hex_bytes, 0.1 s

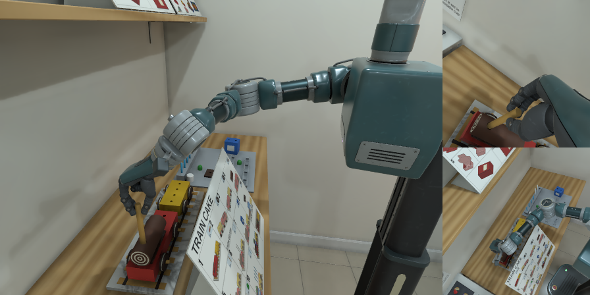R -179 395 496, -4 100 0, -99 -4 14, 6, tips 15 36 125, 24 58 126, 6 56 125, -9 41 62, -22 39 56. Base. Camera 615, 1 43 90, 100 -3 0

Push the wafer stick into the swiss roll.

7FF7FD840800800800FFF800800800800800800800800800800800800800800800800800800
